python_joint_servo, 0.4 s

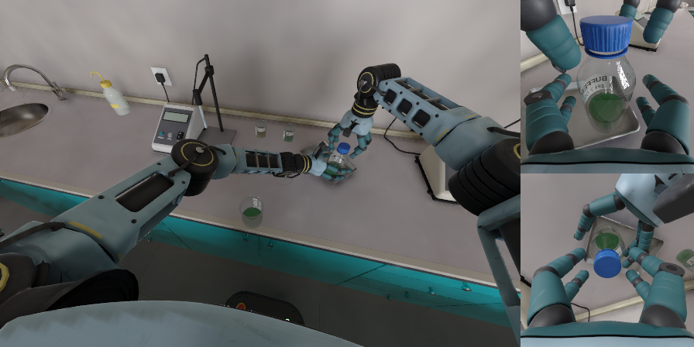R joints 90 17 -91 46 -90 89 146, 628 -164 151, 2 0 -100, 45 89 1, 57, tips 19 -36 131, 19 37 131, -19 36 131, -19 -36 131. L joints 75 -1 -118 48 -116 -18 -61, 625 -163 73, 47 -84 -28, -87 -49 0, 95, tips 19 55 131, 19 -57 131, -19 -57 131, -19 53 131. Torso joints 736. Camera 129 15 579, 60 13 -79, 22 -98 0
right.servo_j([1.577, 0.290, -1.584, 0.805, -1.574, 1.548, 2.553])
right.gripper.move(0.057)
right.move_thumb(0.019, -0.036, 0.131)
right.move_index(0.019, 0.037, 0.131)
right.move_middle(-0.019, 0.036, 0.131)
right.move_ring(-0.019, -0.036, 0.131)
left.servo_j([1.306, -0.011, -2.067, 0.843, -2.027, -0.309, -1.066])
left.gripper.move(0.095)
left.move_thumb(0.019, 0.055, 0.131)
left.move_index(0.019, -0.057, 0.131)
left.move_middle(-0.019, -0.057, 0.131)
left.move_ring(-0.019, 0.053, 0.131)
torso.move(0.736)

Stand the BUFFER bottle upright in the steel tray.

right.servo_j([1.584, 0.293, -1.582, 0.811, -1.572, 1.556, 2.557])
right.gripper.move(0.055)
right.move_index(0.019, 0.035, 0.131)
right.move_middle(-0.019, 0.035, 0.131)
right.move_ring(-0.019, -0.035, 0.131)
left.servo_j([1.304, 0.020, -2.042, 0.885, -2.018, -0.293, -1.105])
left.gripper.move(0.098)
left.move_thumb(0.019, 0.057, 0.131)
left.move_ring(-0.019, 0.057, 0.131)
